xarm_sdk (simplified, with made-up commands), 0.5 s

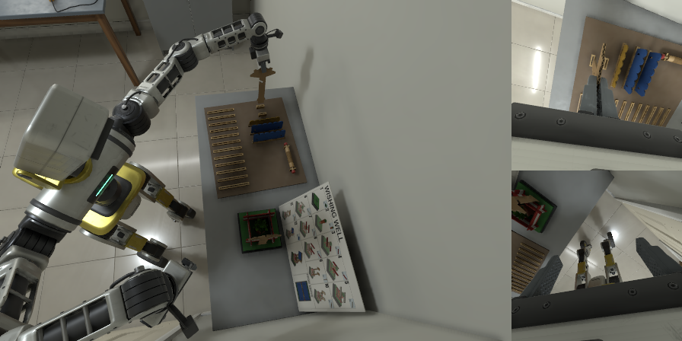R 450 -143 449, 0 0 -100, -10 -100 0, 110. L 291 739 272, 17 6 -98, 60 -80 5, 3. Base. Camera 584 -62 1123, -13 38 -92, 91 42 4
right.set_servo_cartesian([449.8, -143.4, 449.2, 179.8, -0.2, -5.5])
right.set_gripper_position(850)
left.set_servo_cartesian([291.1, 739.4, 271.8, 176.8, -10.1, 37.7])
left.set_gripper_position(26)
base.move(0.0, 0.0, 0.0)

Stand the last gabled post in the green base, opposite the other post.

right.set_servo_cartesian([450.0, -143.3, 449.1, 179.8, -0.2, -5.5])
left.set_servo_cartesian([330.3, 649.2, 322.3, 177.6, -10.0, 37.2])
left.set_gripper_position(0)
base.move(-0.3, 0.0, 0.0)
